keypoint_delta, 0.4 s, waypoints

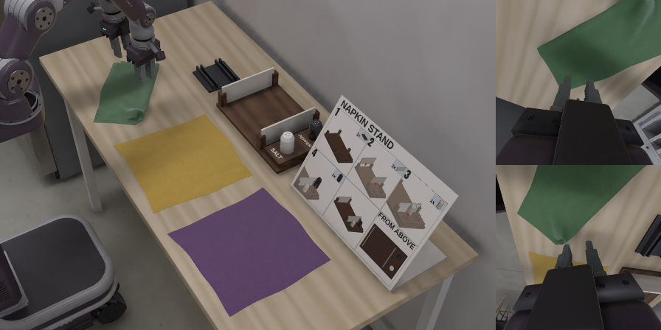R -311 1286 1618, -6 100 0, 64 4 77, 29. L -398 1286 1753, 5 100 0, -64 3 -77, 29. Base. Camera 1404, 0 72 70, 100 0 0

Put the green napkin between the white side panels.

R497494547510500483474499518 L462494455524499481487501517
